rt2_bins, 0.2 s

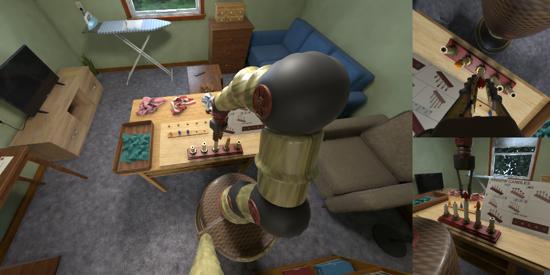R 393 -94 215, 0 0 -100, -29 96 0, 19. Camera 35 160 925, 46 -24 -85, -45 -89 0

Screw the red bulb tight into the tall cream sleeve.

0 128 128 128 129 129 84 198
